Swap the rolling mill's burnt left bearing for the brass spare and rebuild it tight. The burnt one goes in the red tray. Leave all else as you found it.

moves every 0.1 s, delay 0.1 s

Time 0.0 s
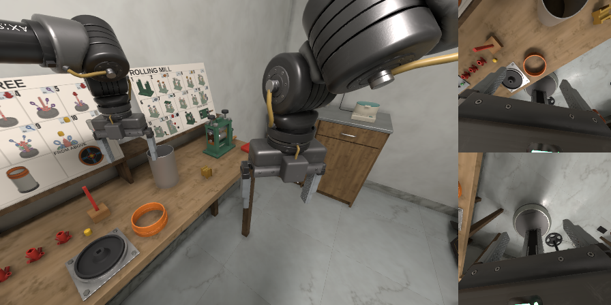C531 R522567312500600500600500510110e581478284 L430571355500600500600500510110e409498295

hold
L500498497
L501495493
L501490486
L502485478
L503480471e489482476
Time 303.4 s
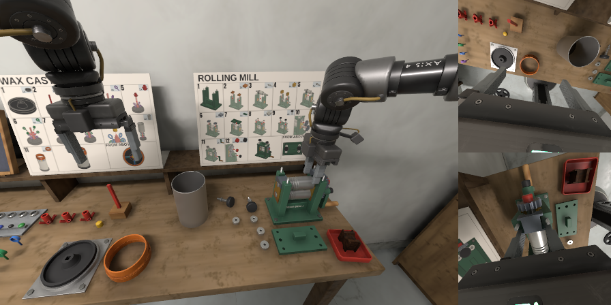C531 R563589358500600500510500401041e601507309 L432557333500600500600500510110e400486277

hold
R498499500
hold
hold
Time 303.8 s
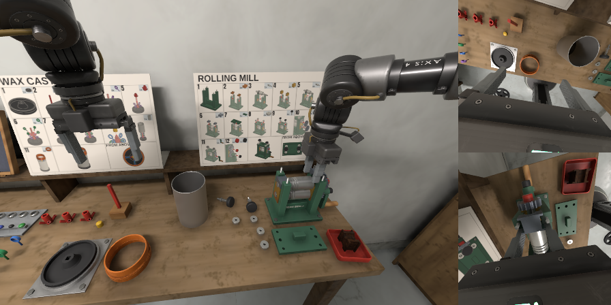C531 R563589358500600500510500401041e601506309 L432557333500600500600500510110e400487277

hold
R498502499
R497504499
R497506499
R497506499
R497505499
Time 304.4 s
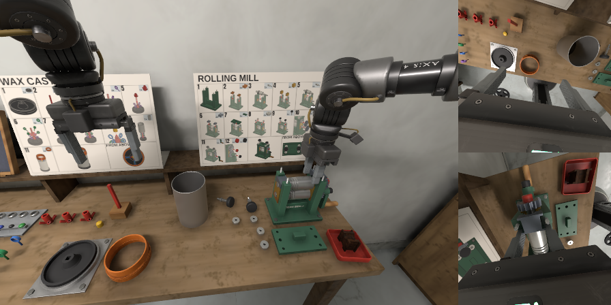C531 R563590358501600500510500401041e601507310 L432557333500600500600500510110e400487277

hold
hold
R498501500
R500498500
R501497500
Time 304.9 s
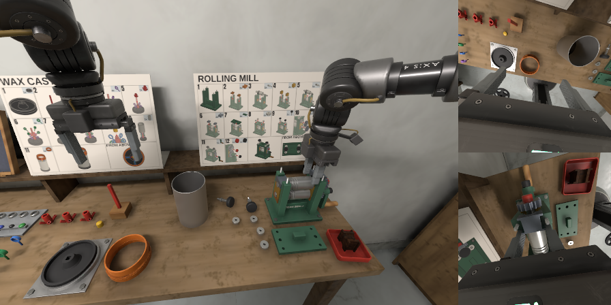C531 R563590358501600501510501401041e601507310 L432557333500600500600500510110e400487277

R502497500
R502499500
R501501500
R501503500
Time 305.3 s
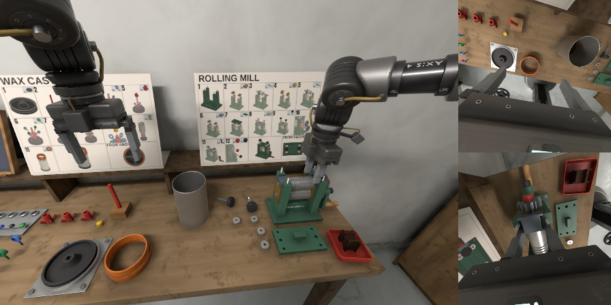C531 R564589358500600500510500401041e602507310 L432557333500600500600500510110e401487277

R501504500
R501505500
R501505500
hold
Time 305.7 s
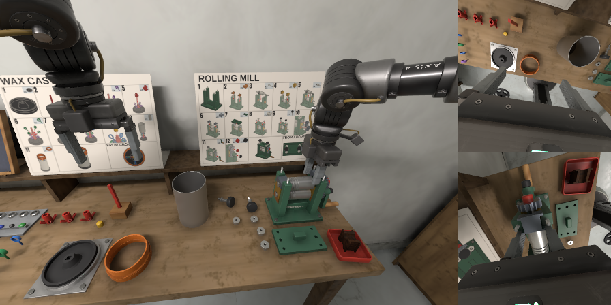C531 R564591358500600500510500401041e602508310 L432557333500600500600500510110e401487277

hold
hold
R500502499
R500505499
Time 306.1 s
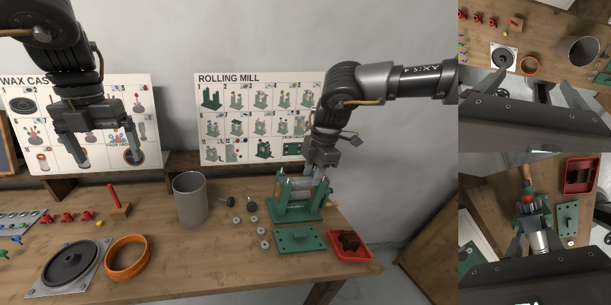C531 R564592358500600500510500401041e602508310 L432557333500600500600500510110e401487277

R500506500
R500506500
R500505500
hold
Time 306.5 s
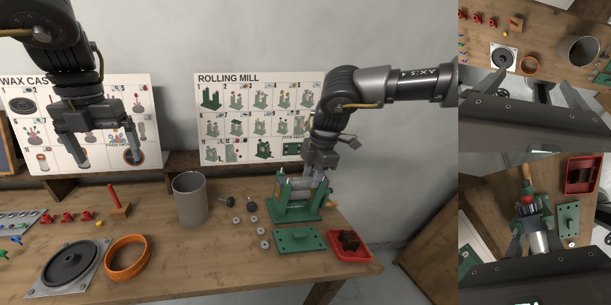C531 R564594358500600500510500401041e602509311 L432557333500600500600500510110e401487277

R500503500
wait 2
R500502500500500500511
R500501500
R499498500
R498493500
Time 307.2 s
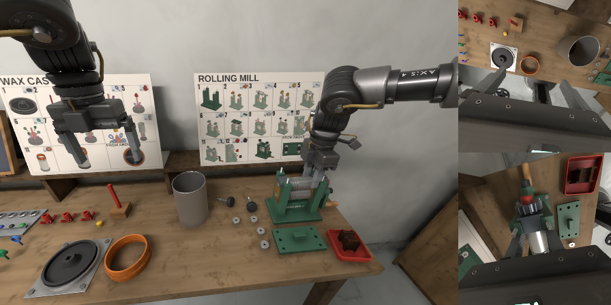C531 R564594358500600500510500401044e603509311 L432557333500600500600500510110e400487277

R498484499
R498478499
R499479499
R500485500
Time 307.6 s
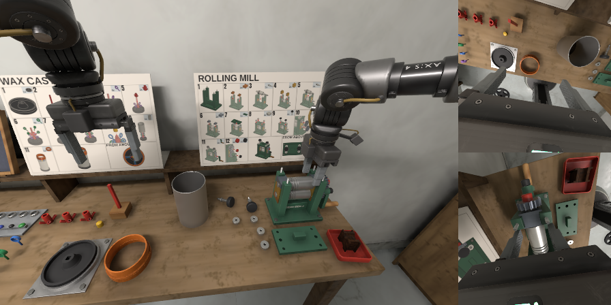C531 R563589358500600500510500401052e602507309 L432557333500600500600500510110e401487277

R500492500
hold
hold
R500500500
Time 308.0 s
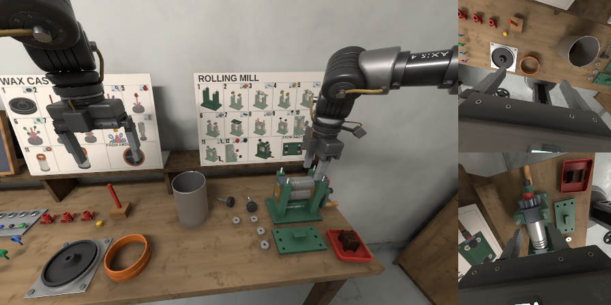C531 R563585358500600500510500401052e601505308 L432557333500600500600500510110e400487277

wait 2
R499497496500500500482
R496495491
R491498479
R486506467e510497492
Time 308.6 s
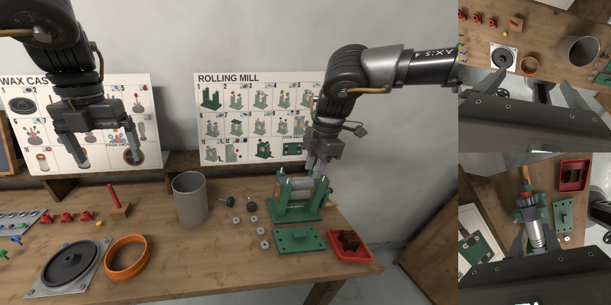C531 R562584356500600500510500401034e601504308 L432557333500600500600500510110e400487277

R482516456e513501493
R480525451e511505498
R481536454e508513506
R483543460e502517513
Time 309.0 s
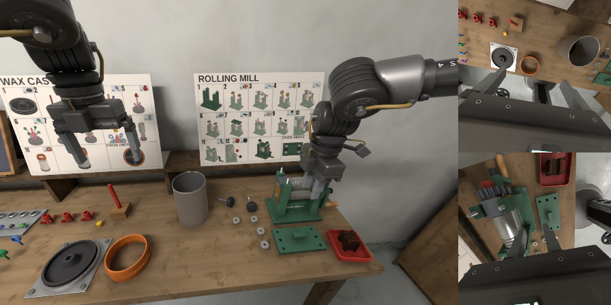C531 R555591339500600501510501401034e605505306 L432557333500600500600500510110e400487277

R488547472e498522518
R492545482e496523519
R496536491
R498523496
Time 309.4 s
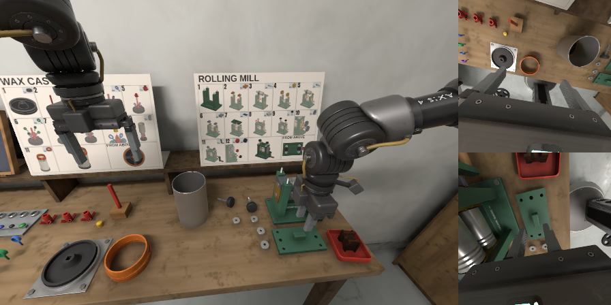C531 R551610329500600500510500401034e604514313 L432557333500600500600500510110e400487277

R500511499
hold
hold
hold
hold
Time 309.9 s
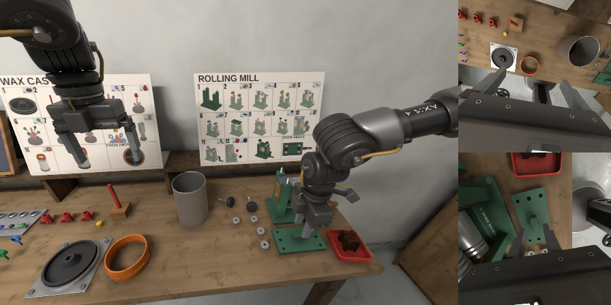C531 R551613329500600500510500401034e604516314 L432557333500600500600500510110e400487277

R500502500
R501505500
R501510500
R501515500
R500519500
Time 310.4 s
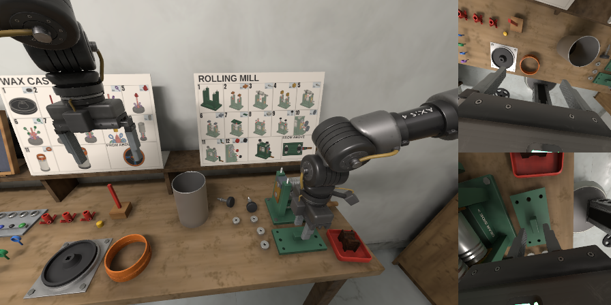C531 R551615329500600500510500401034e604517315 L432557333500600500600500510110e400487277

R500521500
R500517500
R500511500
hold
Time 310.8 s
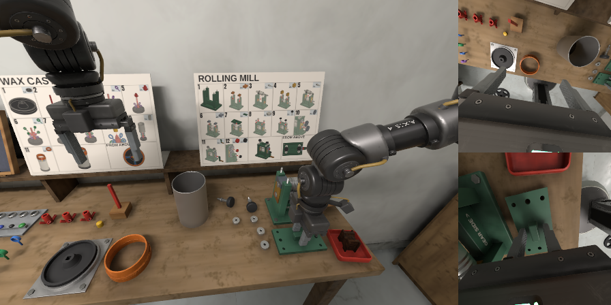C531 R551622329500600500510500401034e604522318 L432557333500600500600500510110e400487277

hold
R501500500
R501500500500500500466
hold
R500500500
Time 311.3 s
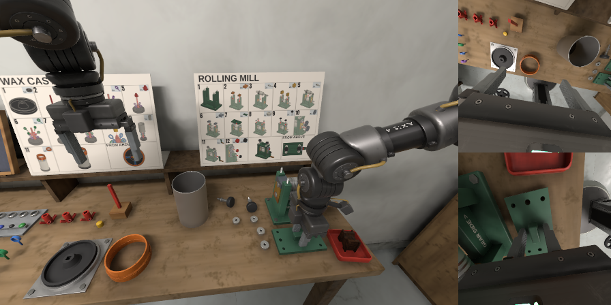C531 R551623329500600500510500401031e604523319 L432557333500600500600500510110e400487277

hold
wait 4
R500496500
R500489500
R500476500e502481489
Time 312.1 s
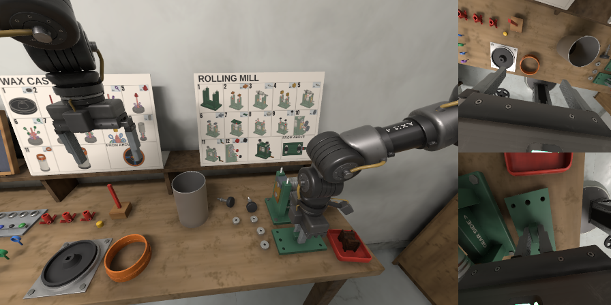C531 R551623329500600500510500401016e604523319 L432557333500600500600500510110e400487277

R499461500e503472483
R499446500e505466477
R500438502e505465474
R500435504e504465472
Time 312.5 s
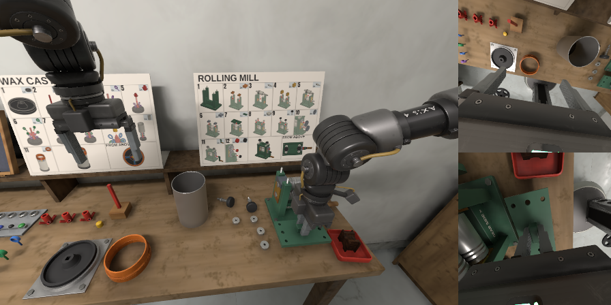C531 R551611329500600500510500401016e605515313 L432557333500600500600500510110e400487277

R500436506e501467472
R501437509e497469474
R501439513e493471477
R502446519e489476483
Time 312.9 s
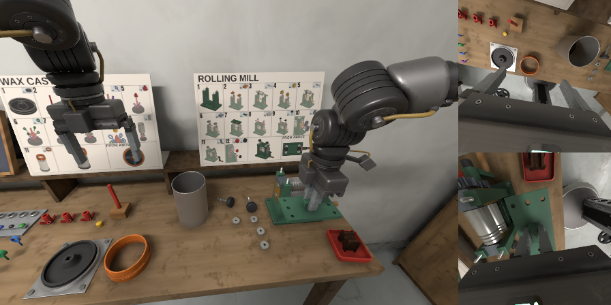C531 R552588331500600500510500401016e606502303 L432557333500600500600500510110e400487277

R503459525e485483491
R504479532e483493502
R505495538e483500511
R506507540e483507517
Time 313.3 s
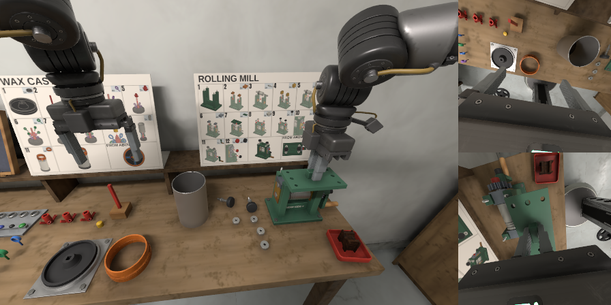C531 R553572340500600500510500401016e601496299 L432557333500600500600500510110e400487277

R506511539e484509519
R504509530e486508515
R502505520e490505510
R501501509e495502504
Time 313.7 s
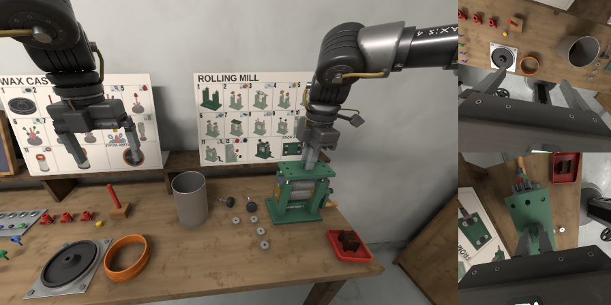C531 R555576355500600500510500401016e595499306 L432557333500600500600500510110e400487277

Re498500501
hold
hold
hold
hold
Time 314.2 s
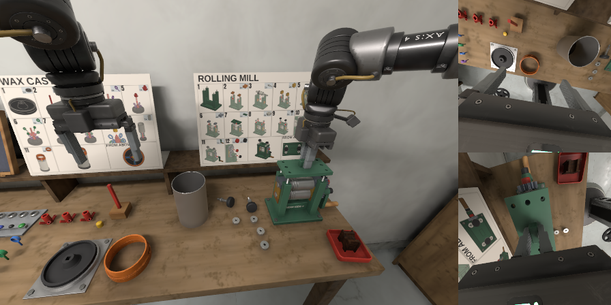C531 R556577357500600500510500401016e594500307 L432557333500600500600500510110e400487277

hold
hold
hold
R499496498
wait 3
R499501499
R499506499
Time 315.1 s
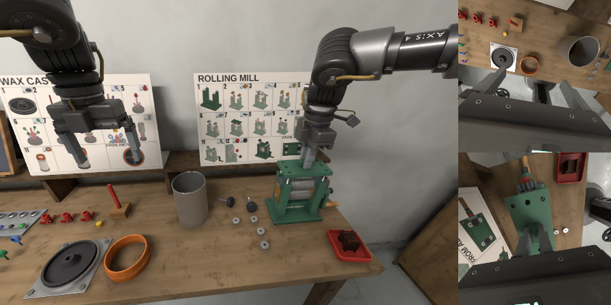C531 R556577357500600500510500401016e594500307 L432557333500600500600500510110e400487277

R500508499
R500505499
R500501499
hold
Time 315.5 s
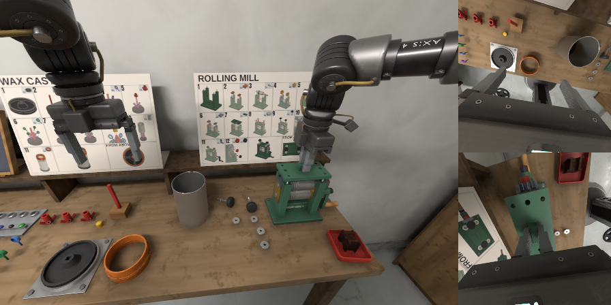C531 R556581357500600500510500401016e595501308 L432557333500600500600500510110e400487277

hold
hold
hold
R500501499
R499505499
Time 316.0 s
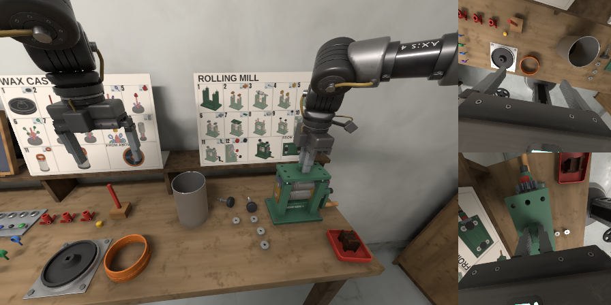C531 R556581357500600500510500401016e595502308 L432557333500600500600500510110e400487277

R499507499
R499504499
R500501499
hold
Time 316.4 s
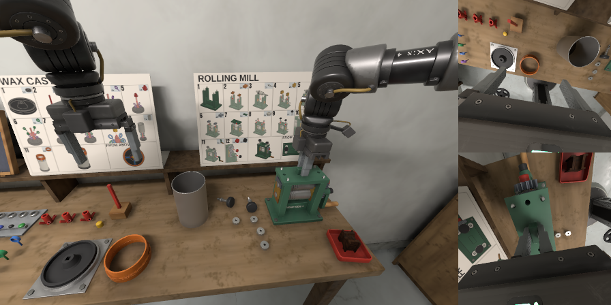C531 R555584357500600500510500401016e596503309 L432557333500600500600500510110e400487277

hold
hold
R500501499500500500518
hold
hold
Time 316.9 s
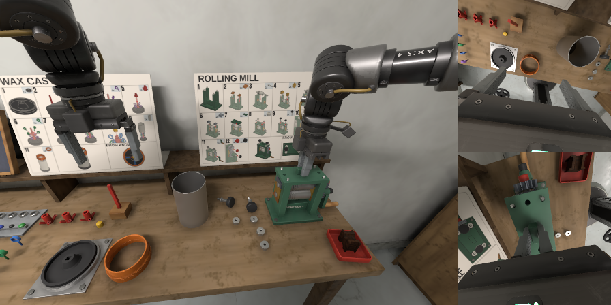C531 R555584357500600500510500401018e596503310 L432557333500600500600500510110e400487277

hold
R500499500
R500496500
R500492499
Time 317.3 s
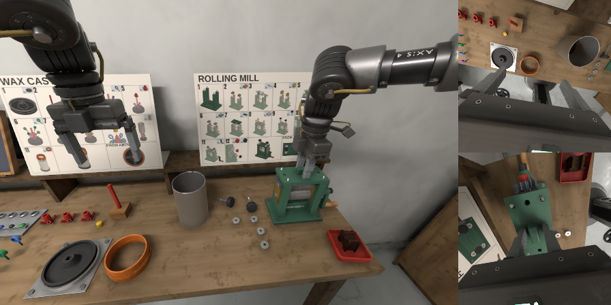C531 R555584357500600500510500401034e596504310 L432557333500600500600500510110e400487277

R500485499
R499479499
R494475496500498500500
R487476491500494500500
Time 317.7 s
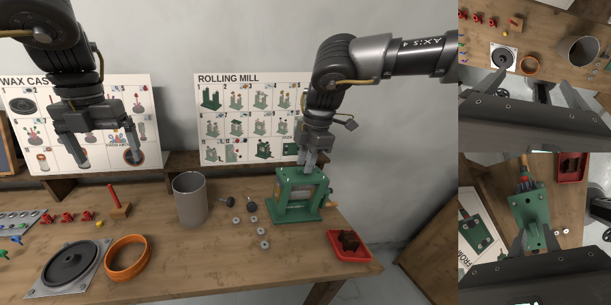C531 R555578357500600500510500401034e595501308 L432557333500600500600500510110e400487277

R475488483500486500500
R466502476500479500500e489492497
R458517470499472500500
R455526468499469500500
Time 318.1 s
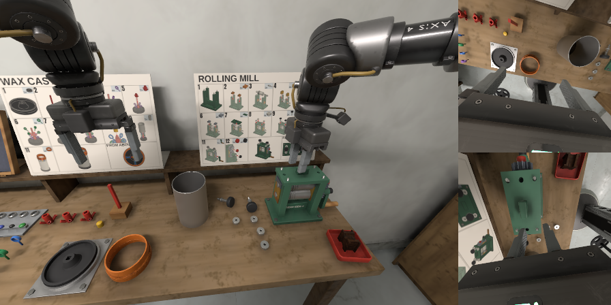C531 R545575350500600501531501405034e591497306 L432557333500600500600500510110e400487277

R457537469500467500500
R461546472500466500500
R470554478500466501500
R477558484499468501500
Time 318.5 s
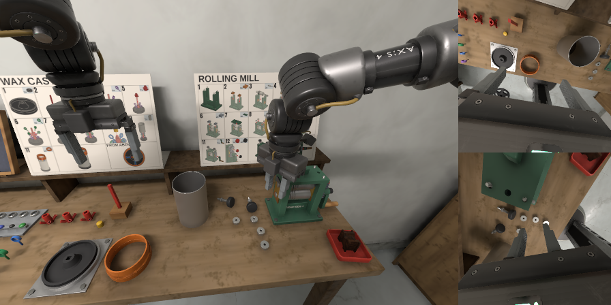C531 R529590338501600501569500427034e584500311 L432557333500600500600500510110e401487277

R486557489499472501500e483527524
R492550494500477500500
R496536497500485501500
R498523498
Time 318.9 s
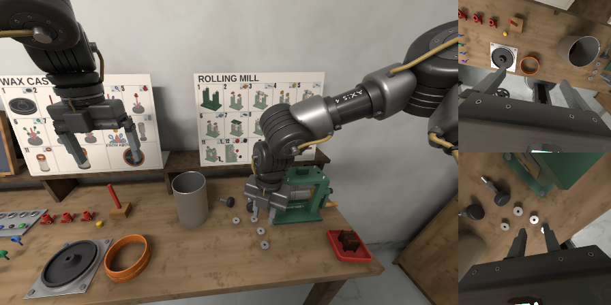C531 R524611335501600500590499456034e577510320 L432557333500600500600500510110e400487277

R500511500
hold
R500501500501500500500
R500500500
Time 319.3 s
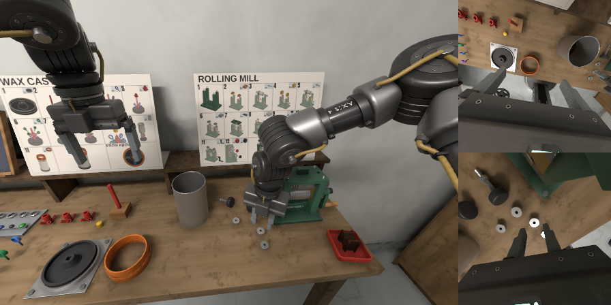C531 R524615334500600500591500459034e576514323 L432557333500600500600500510110e400487277

hold
hold
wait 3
R500500501
hold
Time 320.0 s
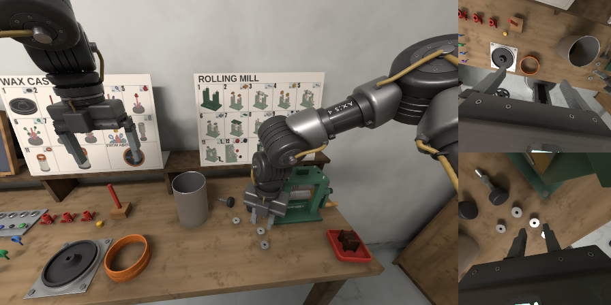C531 R524615335500600500591500459034e576514323 L432557333500600500600500510110e400487277

hold
hold
R500503500
R500507500
R500514501
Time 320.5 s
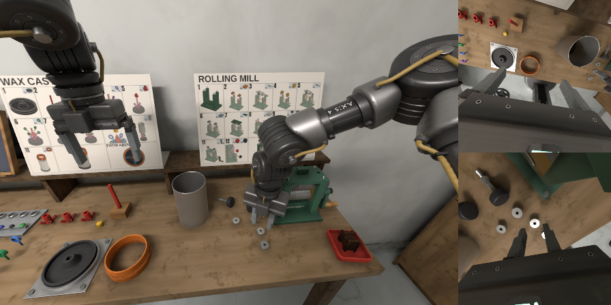C531 R524616335500600500591500459034e576515323 L432557333500600500600500510110e400487277

R500519501
R500520501
R500518500
R500513500
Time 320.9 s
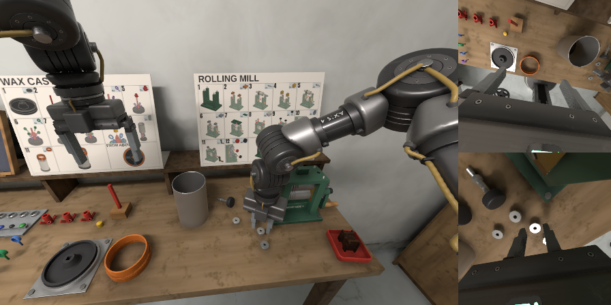C531 R524622335500600500591500459034e575519326 L432557333500600500600500510110e400487277

R500508499
hold
hold
hold
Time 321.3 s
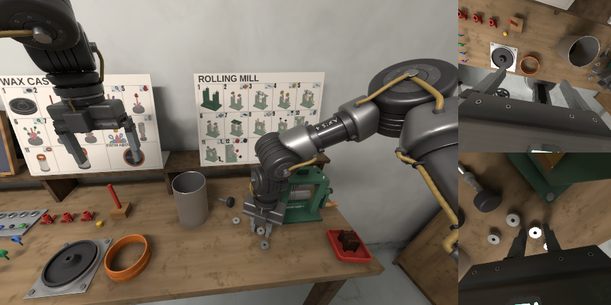C531 R524626335500600500591500459034e575521327 L432557333500600500600500510110e400487277

R501500500500500500478
hold
hold
hold
hold
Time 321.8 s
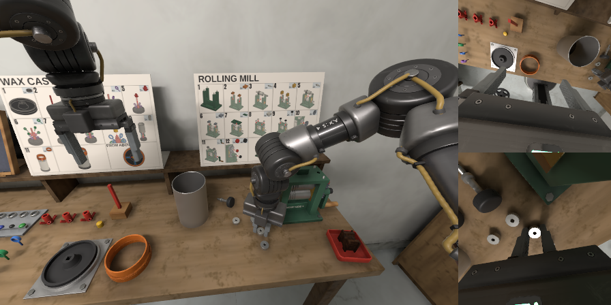C531 R524626335500600500591500459022e575522327 L432557333500600500600500510110e400487277

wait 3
R500496500
R500489500
R501475500
R502461500500501500500e506472484
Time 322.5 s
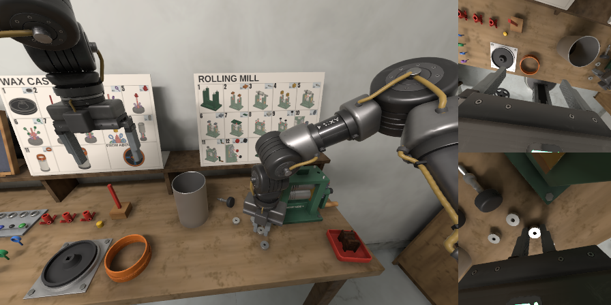C531 R524624335500600500591500459022e575520326 L432557333500600500600500510110e400487277

R504448501500502500500e510464477
R508440503499503500500e514462473
R514437506499504500500e519464470
R521439508500504500500
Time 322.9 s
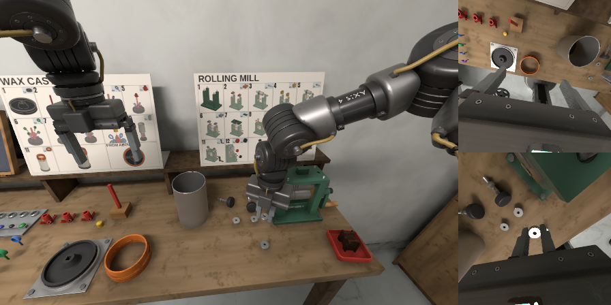C531 R526606336500600500590500457022e580508319 L432557333500600500600500510110e401487277

R530444511500504499500
R538450513500504499500
R546460518500504500500
R553469520500504500500
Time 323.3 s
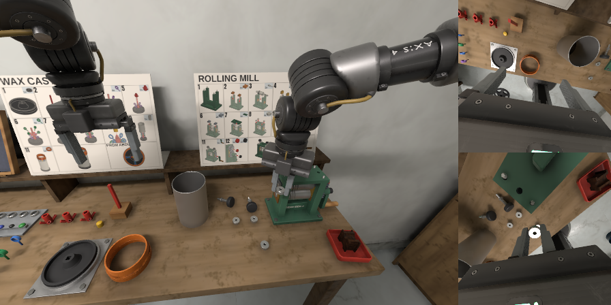C531 R536584340500600500588500452022e589497307 L432557333500600500600500510110e401487277

R558480522500503499500
R559488522500503499500e520498487
R552499520500503499500e515499490
R543508517500503499500e505494490
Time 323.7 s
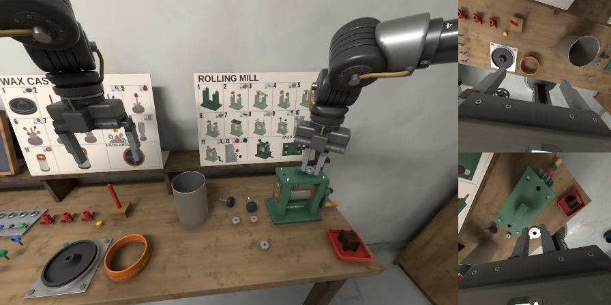C531 R557574348499600500586501448022e599495300 L432557333500600500600500510110e400487277

R527514511e501496495
R514515505e504503501
R503510501
R501505500
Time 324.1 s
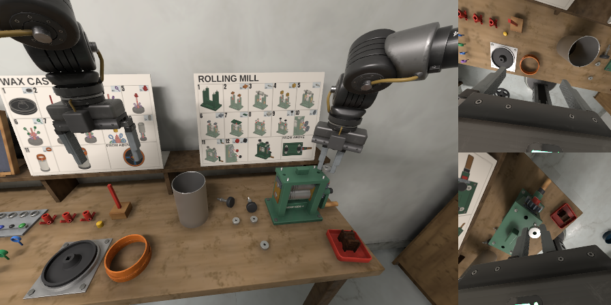C531 R570578352500600500584500446022e601495298 L432557333500600500600500510110e400487277

hold
hold
hold
hold
hold
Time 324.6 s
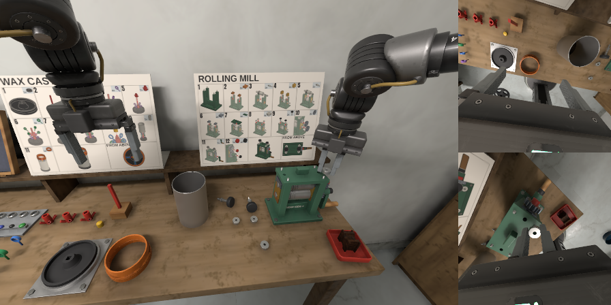C531 R570580352500600500584500446022e602495298 L432557333500600500600500510110e400487277

R500505500
R500509500e506509506
R500510500e508511507
R500507500e507510506
R500504500
